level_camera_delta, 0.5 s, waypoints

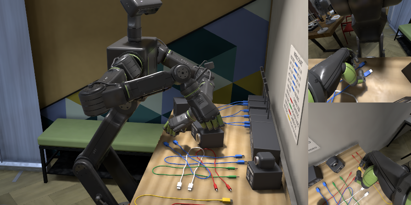R 216 506 1142, 39 83 39, 41 22 -88, 5, tips 18 32 106, 18 62 107, 7 43 74, -10 41 66, -21 39 59. L 92 729 1540, -10 91 41, 98 3 19, 15, tips 17 -26 106, 17 -68 107, 6 -44 75, -10 -40 66, -21 -39 59. Base. Camera 794, 0 35 94, 100 0 0

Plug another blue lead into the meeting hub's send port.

R500500500500500500499t500500500i500501500m500500500r500500500l500500500 L503520493500540500499t500500500i500500500m500500500r500500500l500500500
